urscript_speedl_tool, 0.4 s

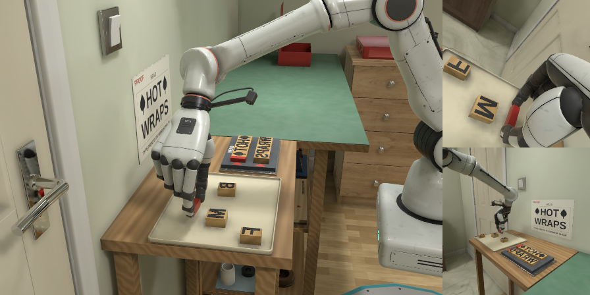R -58 470 805, 0 100 0, -30 1 -95, 20, tips 22 38 177, 22 95 178, 9 62 91, -14 58 81, -31 59 73. Base. Camera 1320, 0 39 92, 100 1 0

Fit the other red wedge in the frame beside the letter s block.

speedl(in_tool([0.031, -0.107, -0.046, -0.03, 0.00, 0.54]), a=5)
rq_move(246)
set_thumb([0.000, 0.000, 0.000])
set_index([0.000, 0.000, 0.000])
set_middle([0.000, 0.003, -0.004])
set_ring([-0.001, 0.007, -0.003])
set_little([-0.001, 0.002, -0.002])
set_base([0.000, 0.000, 0.000])
